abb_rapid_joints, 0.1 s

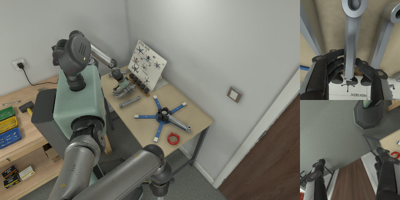R joints 15 122 -12 140 -68 24 53, 308 -410 327, 0 0 -100, 10 100 0, 126, tips 0 -75 145, 23 74 147, 0 74 147, -23 74 147. L joints 74 105 -120 125 -29 -30 27, 292 504 56, 29 12 -95, -41 91 -1, 23, tips 0 20 143, 23 -20 145, 0 -21 146, -23 -21 146. Torso joints 878. Base. Camera 226 -628 1165, 15 65 -74, 97 -23 -1
T_ROB_R: MoveAbsJ [14.8,122.1,-11.5,139.9,-68.4,23.6,52.6], vmax, fine, tool0;
T_ROB_R: g_MoveTo 126.1;
T_ROB_R: Set_thumb [0.0,-75.3,145.1];
T_ROB_R: Set_index [23.0,73.6,146.7];
T_ROB_R: Set_middle [0.0,73.6,146.7];
T_ROB_R: Set_ring [-23.0,73.6,146.7];
T_ROB_L: MoveAbsJ [73.6,104.8,-120.3,124.7,-29.4,-29.9,27.0], vmax, fine, tool0;
T_ROB_L: g_MoveTo 22.6;
T_ROB_L: Set_thumb [0.0,19.7,142.8];
T_ROB_L: Set_index [23.0,-20.1,145.4];
T_ROB_L: Set_middle [0.0,-20.7,145.6];
T_ROB_L: Set_ring [-23.0,-21.3,145.6];
Set_torso [877.8];
Set_base [0.0,0.0,0.0];

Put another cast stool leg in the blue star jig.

T_ROB_R: MoveAbsJ [14.6,122.1,-11.4,139.8,-68.4,23.5,52.5], vmax, fine, tool0;
T_ROB_L: MoveAbsJ [74.6,108.4,-112.2,129.8,-40.1,-29.4,30.8], vmax, fine, tool0;
T_ROB_L: g_MoveTo 7.6;
T_ROB_L: Set_thumb [0.0,-6.6,130.3];
T_ROB_L: Set_index [23.0,-4.1,140.4];
T_ROB_L: Set_middle [0.0,-3.7,140.6];
T_ROB_L: Set_ring [-23.0,-4.3,140.5];
